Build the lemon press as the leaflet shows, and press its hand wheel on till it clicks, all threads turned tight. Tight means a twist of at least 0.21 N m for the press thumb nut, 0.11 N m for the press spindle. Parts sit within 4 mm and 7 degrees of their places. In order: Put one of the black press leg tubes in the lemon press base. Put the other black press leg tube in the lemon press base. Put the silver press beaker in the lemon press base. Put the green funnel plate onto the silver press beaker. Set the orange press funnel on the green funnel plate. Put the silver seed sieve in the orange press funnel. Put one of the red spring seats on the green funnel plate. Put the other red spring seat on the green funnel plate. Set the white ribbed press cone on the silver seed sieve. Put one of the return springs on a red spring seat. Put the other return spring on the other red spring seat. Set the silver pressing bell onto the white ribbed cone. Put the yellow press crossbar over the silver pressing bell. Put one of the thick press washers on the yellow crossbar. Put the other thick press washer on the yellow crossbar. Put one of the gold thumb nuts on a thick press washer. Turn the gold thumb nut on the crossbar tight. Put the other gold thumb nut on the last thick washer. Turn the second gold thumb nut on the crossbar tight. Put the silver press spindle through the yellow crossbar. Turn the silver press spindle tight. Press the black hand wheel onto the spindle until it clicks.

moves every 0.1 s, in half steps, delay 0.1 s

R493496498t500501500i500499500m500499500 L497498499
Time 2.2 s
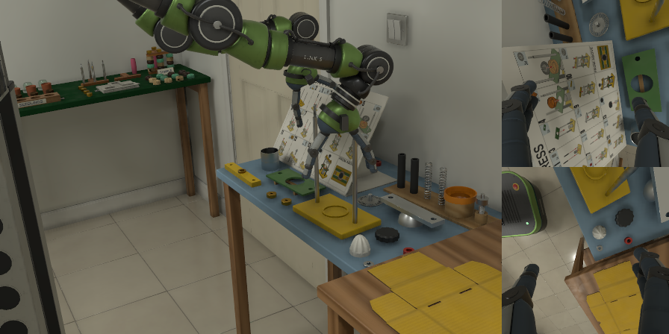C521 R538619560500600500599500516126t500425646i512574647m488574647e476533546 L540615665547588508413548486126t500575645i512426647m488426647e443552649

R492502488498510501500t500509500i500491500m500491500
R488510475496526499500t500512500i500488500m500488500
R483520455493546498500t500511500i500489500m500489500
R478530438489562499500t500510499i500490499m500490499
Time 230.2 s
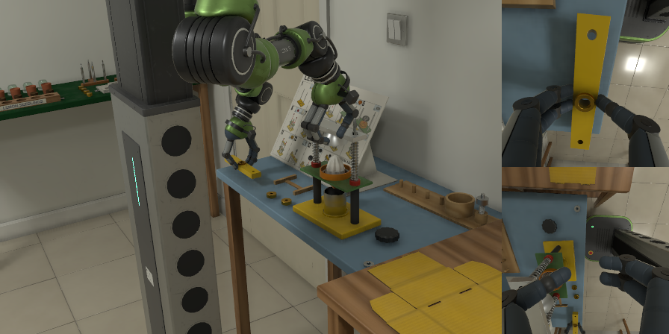C521 R535604565500600500418500443034t500474629i512525630m488525630e481535479 L480663691501600500411501454026t500521643i512478646m488478646e462559637

L500472500
hold
hold
Lt500470485
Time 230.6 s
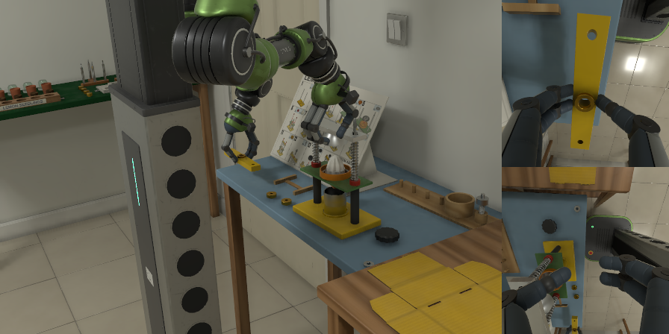C521 R535604565500600500418500443034t500474629i512525630m488525630e481535479 L480658691501600500411501454026t500521643i512478646m488478646e460559634

hold
L499494496
L501490496500504500500
L503484491500510500500
L508476487500516500500
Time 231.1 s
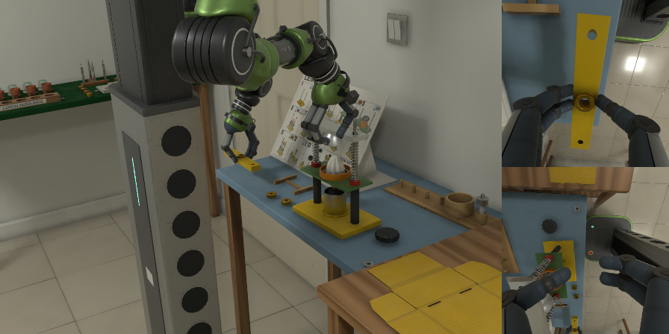C521 R535604565500600500418500443034t500474629i512525630m488525630e481535479 L480658691501600500411501454026t500521644i512479646m488478646e460559633

L515466481503526501500
L519454473503536501500
L522446465503544501500
L524442463500548500500
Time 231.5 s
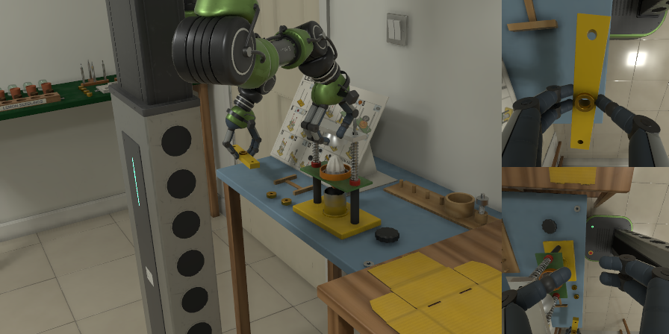C521 R535604565500600500418500443034t500474629i512525630m488525630e481535479 L482655689500600501407500463026t500521643i512479646m488478646e457559629

L526440462500548500500
L525438460500550500500
L527438460502550499500
L527438460502550499500
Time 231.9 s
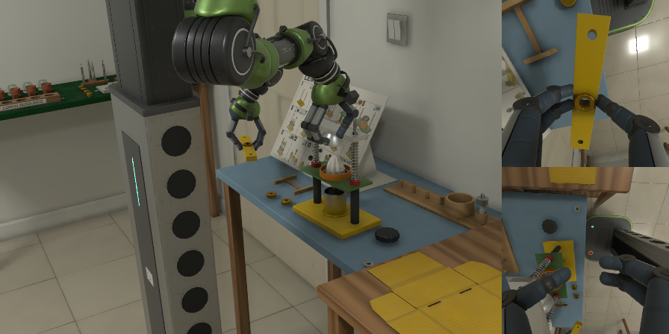C521 R535604565500600500418500443034t500474629i512525630m488525630e481535479 L486645683500600501400500492026t500521643i512479646m488478646e451558623

L527438460502550499500
L527438460500550500500
L527438460500550500500
L527438460499550498500
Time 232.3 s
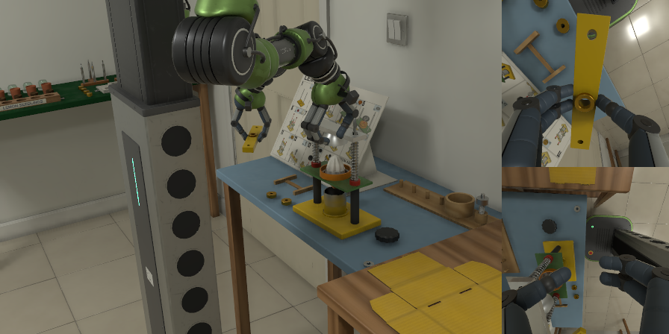C521 R535604565500600500418500443034t500474629i512525630m488525630e481535479 L491636676500600502402500520026t500521643i512479646m488478646e443557620

L529440459499550498500
L529440459501550497500
L528440457502550499500
L528440457500550500500
